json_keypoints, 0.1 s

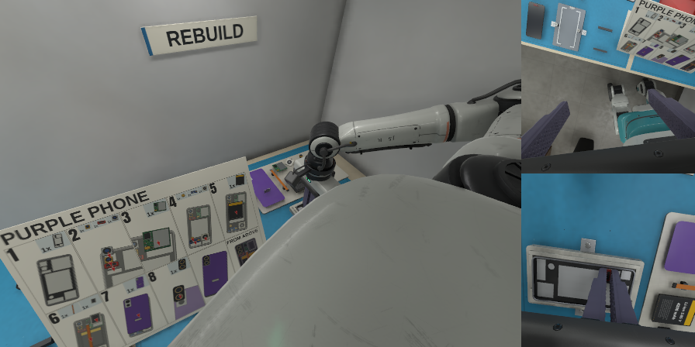R 255 -450 31, -1 -2 -100, 92 -39 0, 7. L 329 176 509, 0 0 -100, 0 -100 0, 128. Base. Head -51 44. Camera 122 -64 561, 45 -56 -69, -78 -63 0
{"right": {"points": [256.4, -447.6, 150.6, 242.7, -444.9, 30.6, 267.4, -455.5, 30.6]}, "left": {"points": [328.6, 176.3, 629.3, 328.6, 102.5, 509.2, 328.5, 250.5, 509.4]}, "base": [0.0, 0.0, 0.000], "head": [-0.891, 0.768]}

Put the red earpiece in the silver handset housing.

{"right": {"points": [256.3, -448.8, 150.6, 240.3, -445.1, 30.6, 269.6, -457.8, 30.6]}, "base": [-0.3, 0.0, 0.000]}
